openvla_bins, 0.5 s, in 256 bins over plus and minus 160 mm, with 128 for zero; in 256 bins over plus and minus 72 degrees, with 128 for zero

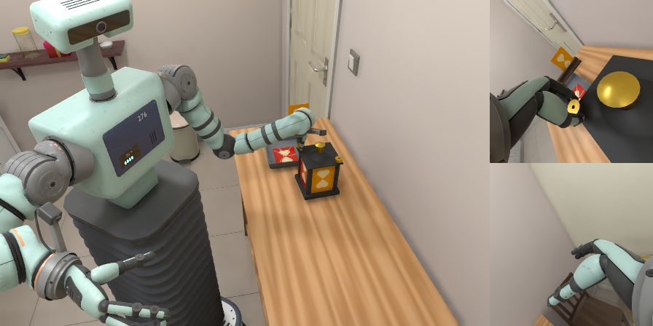R -123 166 484, 91 -6 40, 36 57 -74, 81, tips 13 -10 103, 18 89 104, 3 90 105. L 217 -68 1375, 6 77 64, -4 64 -77, 24, tips 13 -21 105, 20 -57 106, 5 -57 105. Base. Camera 1008, -6 -77 -63

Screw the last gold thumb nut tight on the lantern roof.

128 128 128 128 128 128 255 128 128 128 128 128 128 128 128 128 128 128 128 130 152 148 22 129 119 126 127 132 127 128 133 127 128 128 128
